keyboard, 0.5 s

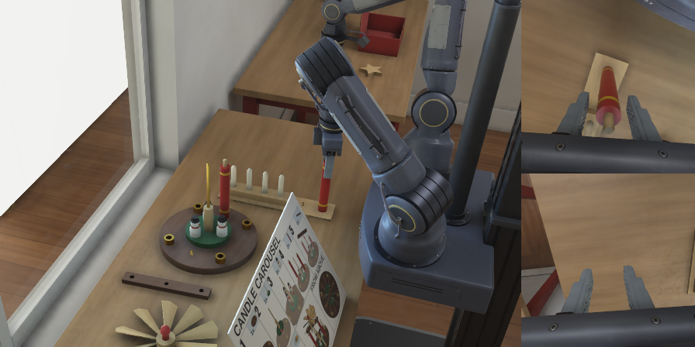R 231 862 1701, 0 100 0, -29 0 -96, 36. L 216 966 1417, 0 100 -1, -2 -1 -100, 44. Base. Camera 1873, 2 57 82, 100 -4 0

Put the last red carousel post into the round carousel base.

L> f12
